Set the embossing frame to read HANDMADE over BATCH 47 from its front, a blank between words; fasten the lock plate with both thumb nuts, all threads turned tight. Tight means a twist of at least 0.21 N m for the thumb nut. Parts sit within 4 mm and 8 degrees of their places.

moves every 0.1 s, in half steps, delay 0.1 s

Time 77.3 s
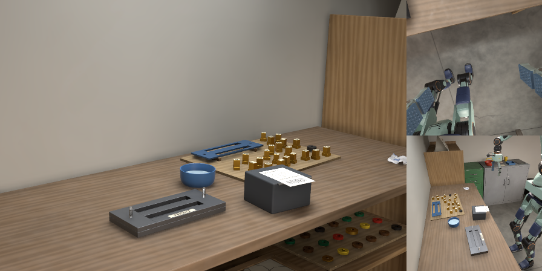C515 R634555570500600500573500568138e633441494

hold
R500506500
R500518500e500518500
R500536500e500536500
R500548500e499544502
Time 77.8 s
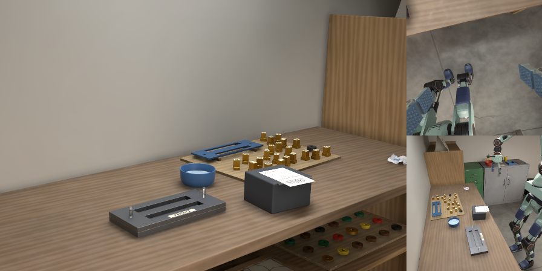C515 R633558570500600500573500568138e633442494

R500550500e500544504
R500546500e501542503
R500540500e500540500
R500534500e500538496
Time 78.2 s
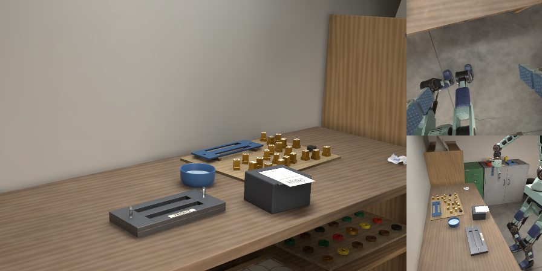C515 R633568570500600500573500568138e633452495

R500522500e502536492
hold
R500500500
hold
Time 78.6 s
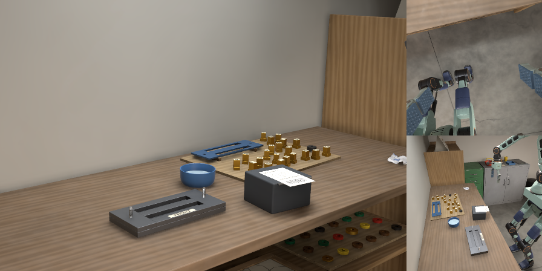C515 R634572570500600500573500568138e633459494

hold
hold
B501499500
B505496499
B510491498
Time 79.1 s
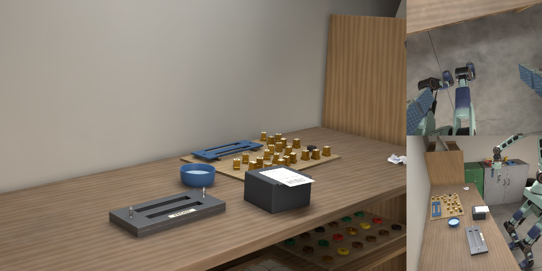C515 R633572570500600500573500568138e633458494

B517484497
B523479497
B528475496
B532471495
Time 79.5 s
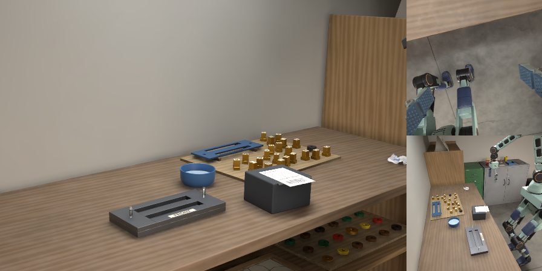C515 R634572579500600500574500567138e633458503

B536467494
B538465493
B539464493
B539464494
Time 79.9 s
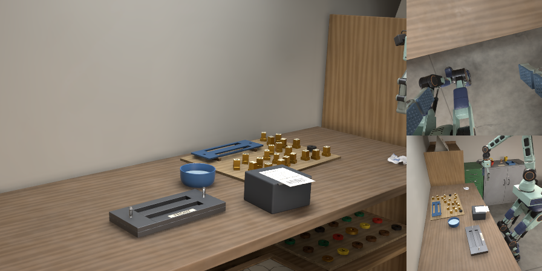C515 R636572597500600500575500566138e633458524

B539465494
B538466494
B534469494
B531472495
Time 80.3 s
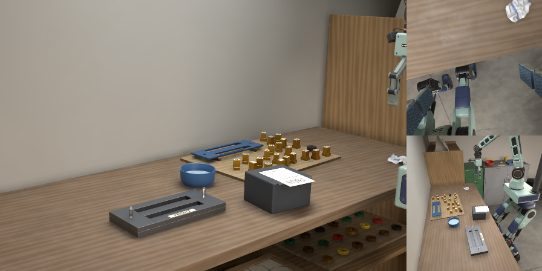C515 R638572623500600500576500565138e634458547

B527475496
B522480496
B516485497
B510491498
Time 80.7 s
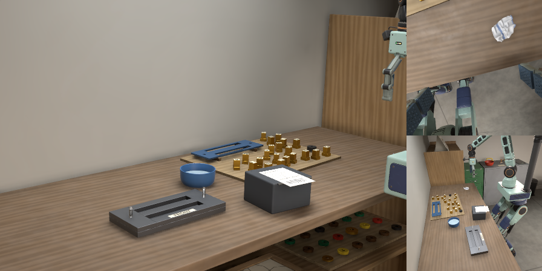C515 R641572639500600500577500564138e635458564

hold
hold
hold
hold
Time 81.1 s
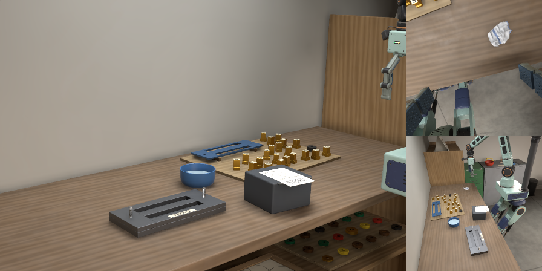C515 R641572643500600500577500563138e636458567

hold
R489504503500496500460
R473512508500492500460
R450524519500486500460
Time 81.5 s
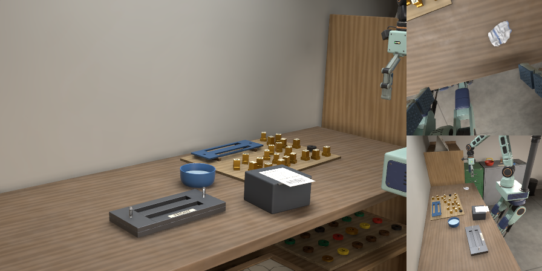C515 R640572643500600500577500564138e636458567

R428532526500480500460
R406542532500474500460
R390548537502470501460
R385552539500468500460
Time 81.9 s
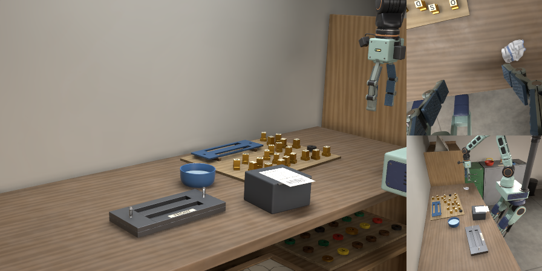C515 R626579648500600500567500574089e632461575

R384550541500468500460
R384552541502466501468
R385552539502466501500
R388550538502468501500
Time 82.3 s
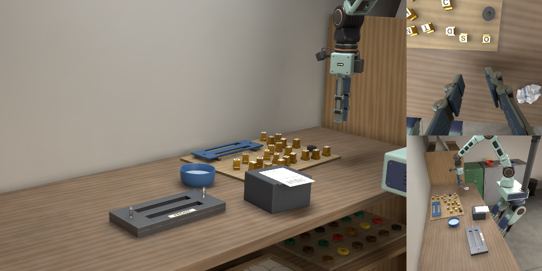C515 R600590657501600499546500589031e622470589

R384550541501468503500
R388550541502468501500
R389548539504468502500
R398538535504470502500
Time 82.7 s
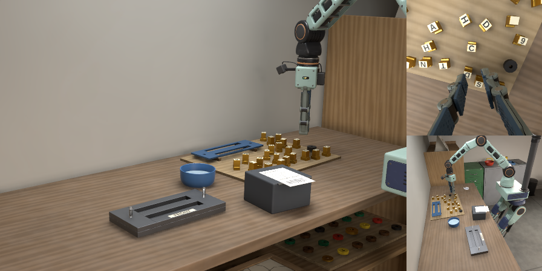C515 R576601666501600499524501597028e610484602

R416526531501476503500
R443524522502484501500
R468524515502490501500
R484514505
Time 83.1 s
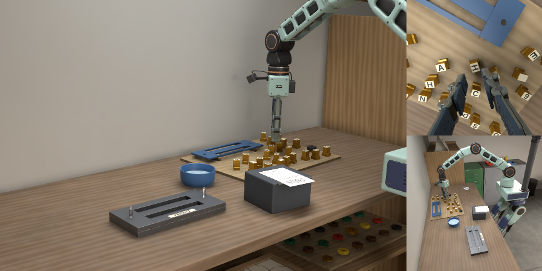C515 R557608672501600499506501600028e600498609

hold
hold
R502500501
R502500501502500501494
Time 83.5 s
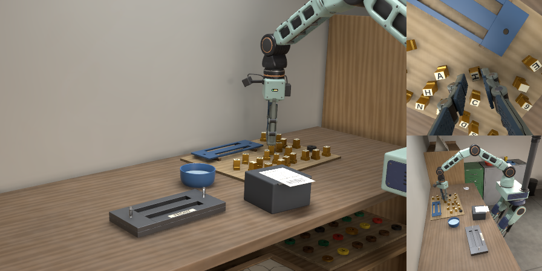C515 R555610673500600500504500600028e599500609

R506502501
R511504501
R509510500
R504516500
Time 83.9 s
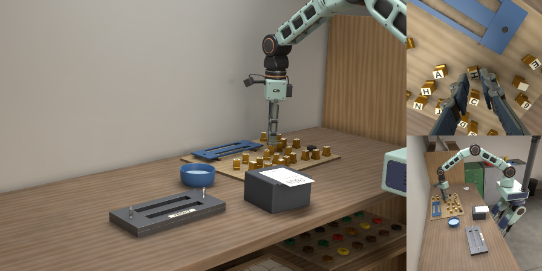C515 R557611673500600500504500600022e600499609

R500520500
R500520500500500500485
R500512500
hold
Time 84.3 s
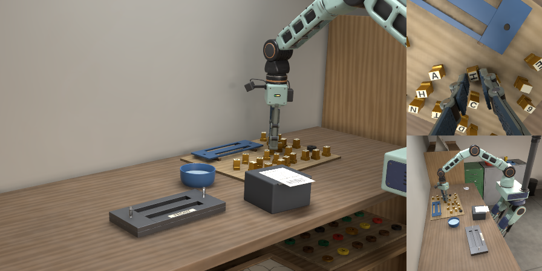C515 R557614673500600500504500600022e600501610

hold
hold
hold
hold
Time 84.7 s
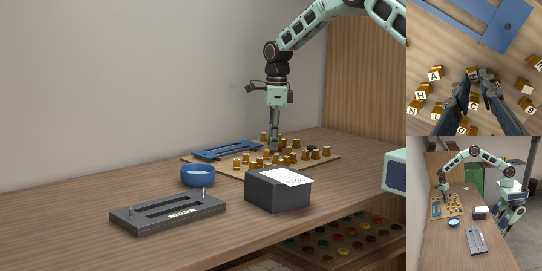C515 R557615673500600500504500600018e600501611

hold
R500494500
R500470500
R498446499
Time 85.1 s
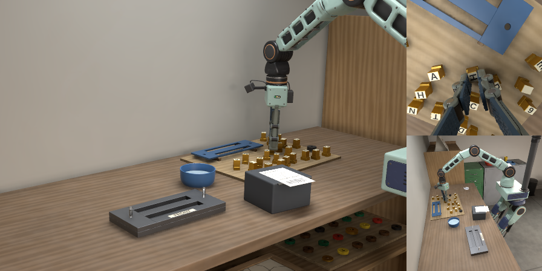C515 R557615673500600500504500600014e600501610

R495450493
R489468483500498500500
R478482468500494500500
R469484455500492500500
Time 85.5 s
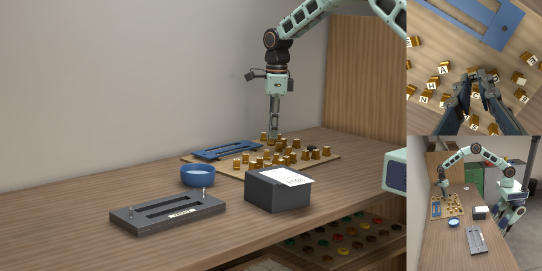C515 R557606672500600501504499600014e601495607

R459486436500490500500
R449486420498488499500
R439488405498484499500
R430490396500482500500
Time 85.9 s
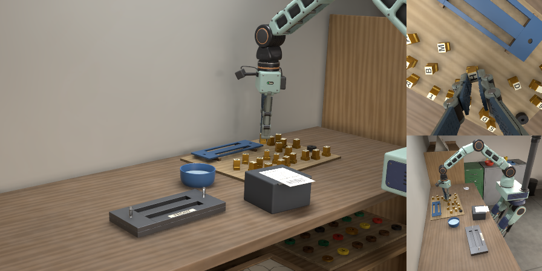C515 R547602658500600501496499600014e598489600

R427492390500482500500
R428494388498482499500
R427498385497482501500
R426500387499482502500
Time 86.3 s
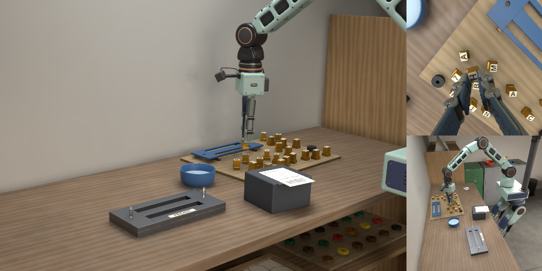C515 R532601634500600501482499598014e591484590

R429500391500482500500
R427500390500482500500
R426500387499482502500
R427500390499482502500
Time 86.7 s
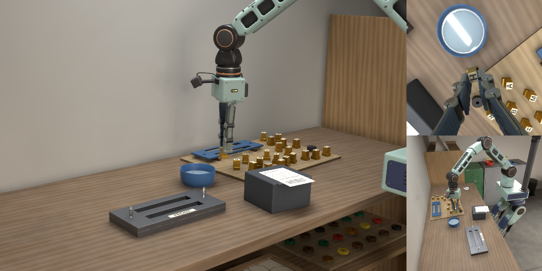C515 R515601610500600501469499595014e583484581

R427500390498482499500
R426502387500482500500
R428502388499482502500
R427502385499480502500
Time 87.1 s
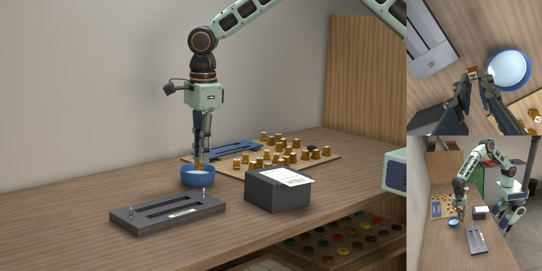C515 R501601588500600500458500591014e574487571

R429506389500480500500
R427510390499482502500
R433512400499484502500
R445514415501486503500
